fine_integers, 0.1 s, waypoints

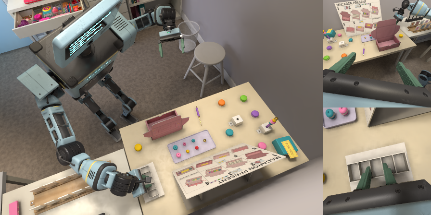R 703 -243 770, 21 38 -90, 88 -48 0, 31. L 409 336 1005, 61 -60 -51, -78 -58 -24, 110. Base. Camera 879 -253 1752, -35 34 -87, 77 64 -6
70345,-24304,76995,-24597,-14567,-5581,3084,40883,33577,100461,21893,-12832,13944,11000,0,0,0

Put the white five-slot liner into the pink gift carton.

65097,-23960,79494,-25612,-12884,-5261,2822,40858,33569,100471,21893,-12834,13947,11000,-8,16,-1
